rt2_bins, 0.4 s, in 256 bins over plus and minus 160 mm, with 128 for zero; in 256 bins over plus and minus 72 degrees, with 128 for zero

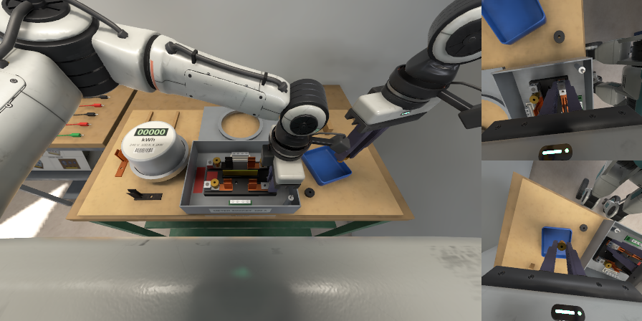R 373 -267 141, 1 0 -100, -27 96 0, 22. L 326 -89 62, 0 0 -100, -100 0 0, 19. Base. Head 0 57. Camera 140 0 474, 54 0 -84, 0 -100 0

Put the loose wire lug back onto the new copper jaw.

0 128 128 128 128 128 128 255 127 128 124 128 128 128 188 128 128 128 128 128
